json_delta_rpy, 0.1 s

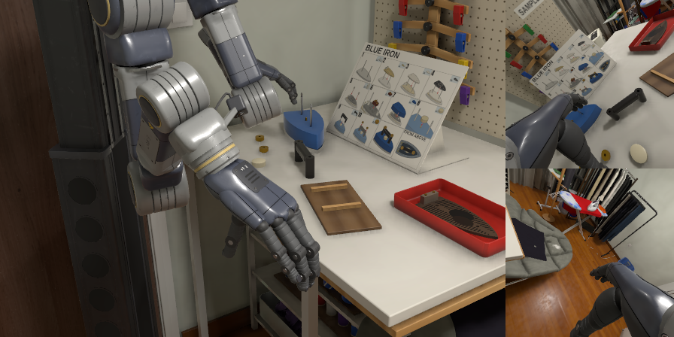R 302 -421 1040, 0 0 -100, 94 -34 0, 96, tips 15 -12 123, 21 106 124, 4 106 125, -13 107 122, -28 104 102. L 193 416 976, 8 4 -100, -95 -31 -9, 96, tips 15 19 119, 21 -113 120, 4 -114 121, -12 -114 118, -27 -108 100. Base. Camera 394 -1031 1441, -16 90 -41, 99 16 -4

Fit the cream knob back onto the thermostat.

{"left": {"position": {"x": -8.4, "y": -12.3, "z": -14.4}, "rotation": {"roll": -0.2, "pitch": 0.9, "yaw": 0.2}}}
